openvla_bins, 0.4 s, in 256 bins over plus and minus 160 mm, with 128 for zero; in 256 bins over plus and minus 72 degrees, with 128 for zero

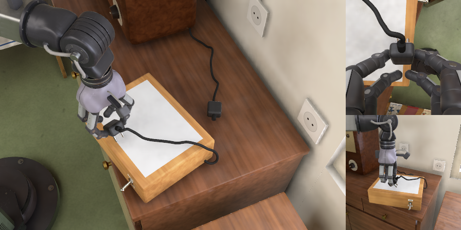R -141 14 869, 0 57 82, -75 54 -37, 31, tips 19 -25 147, 18 22 146, -18 10 143, -18 -10 143. Camera 854, -1 -57 -82

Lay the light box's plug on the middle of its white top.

123 109 142 127 99 88 32 128 126 128 128 130 129 128 130 129 128 126 128
